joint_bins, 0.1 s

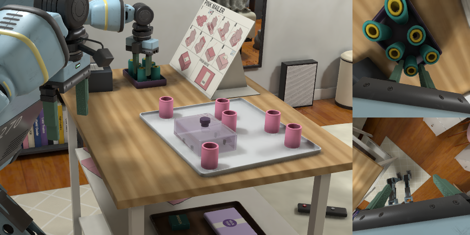R joints 138 53 -64 124 -58 115 -100, 360 -239 288, 0 0 -100, 0 -100 0, 110. L joints 122 122 -93 87 90 -87 41, 157 754 56, 0 0 -100, 97 -23 0, 39. Torso joints 327. Base. Camera 805 -1110 698, -25 89 -38, 96 28 2

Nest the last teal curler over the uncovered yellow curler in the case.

128 128 128 128 128 128 128 255 126 128 134 128 129 124 128 104 128 128 128 128
